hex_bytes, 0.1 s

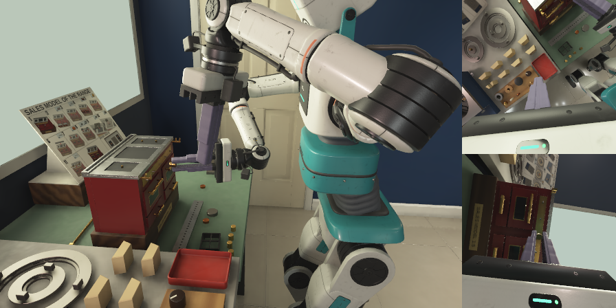R -167 374 826, -98 -1 -20, 1 -100 0, 15. L -53 229 541, -19 98 2, 59 10 80, 0. Base. Camera 592, 0 38 92, 100 1 0

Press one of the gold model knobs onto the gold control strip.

7EE803836800800800FFF800800800800800800FFF800800800
